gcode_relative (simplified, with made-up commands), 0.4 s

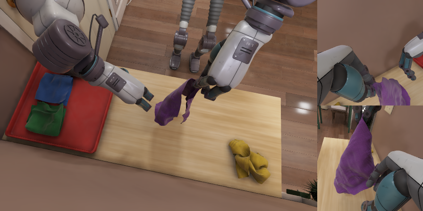R 786 -254 241, -22 14 -97, 54 84 0, 34, tips 21 31 153, 30 85 155, 6 85 154. L 778 -81 356, -3 -20 -98, -99 14 0, 0, tips 21 -52 154, 31 -64 155, 7 -60 153. Base. Camera 980 -177 765, -29 -1 -96, -14 99 3

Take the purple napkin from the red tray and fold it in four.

T1 G91 G1 X-0.3 Y-17.8 Z0.3 A6.0 B9.3 C-6.9 S34.5
